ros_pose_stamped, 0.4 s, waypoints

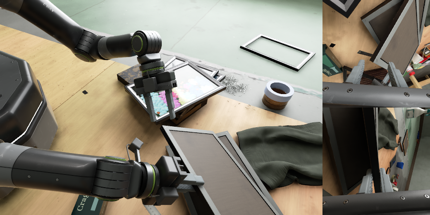R 730 162 168, 63 56 -53, 33 42 84, 15. L 573 292 199, 47 -42 -78, 88 28 38, 50. Camera 771 -75 647, -34 62 -70, 88 48 0
right_pose: {position: {x: 0.7303, y: 0.1619, z: 0.1680}, orientation: {x: 0.318, y: 0.815, z: 0.432, w: 0.219}}
right_gripper: {position: 0.0149}
left_pose: {position: {x: 0.5727, y: 0.2918, z: 0.1989}, orientation: {x: 0.602, y: 0.726, z: -0.014, w: 0.333}}
left_gripper: {position: 0.0500}

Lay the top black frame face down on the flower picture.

right_pose: {position: {x: 0.7317, y: 0.1633, z: 0.1711}, orientation: {x: 0.319, y: 0.817, z: 0.428, w: 0.217}}
right_gripper: {position: 0.0132}
left_pose: {position: {x: 0.5607, y: 0.2899, z: 0.1923}, orientation: {x: 0.555, y: 0.689, z: 0.102, w: 0.455}}
